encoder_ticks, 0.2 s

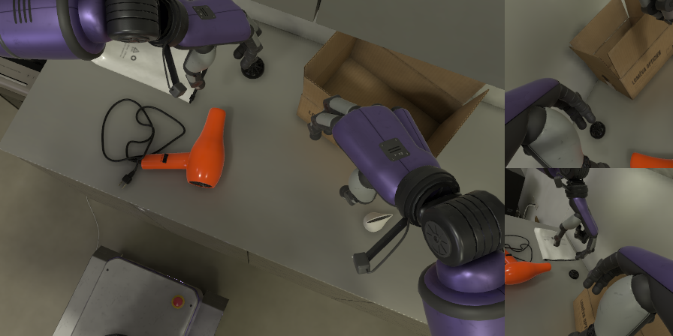R joints 65 66 -35 111 95 -73 -2, 710 -406 265, 8 17 -98, 72 68 17, 103, tips 26 16 218, 41 145 219, 11 146 219, -17 70 116, -37 68 104. L joints 96 11 -81 80 69 -71 37, 852 -98 172, -3 3 -100, -83 56 4, 92, tips 27 -18 218, 41 -135 219, 11 -136 219, -17 -70 116, -37 -68 105. Torso joints 401. Camera 419 -345 1129, 24 9 -97, 38 -93 0
2791,2800,1653,3316,3129,1215,2022,103,26,16,218,41,145,219,11,146,219,-17,70,116,-37,68,104,3145,2170,1123,2955,2834,1242,2467,92,27,-18,218,41,-135,219,11,-136,219,-17,-70,116,-37,-68,105,401

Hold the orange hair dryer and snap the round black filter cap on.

2750,2773,1661,3312,3177,1248,1930,96,26,18,218,41,144,219,11,144,219,-17,70,115,-36,68,104,3119,2152,1123,2873,2854,1317,2345,79,27,-29,218,41,-133,219,11,-133,219,-17,-70,115,-37,-68,105,401
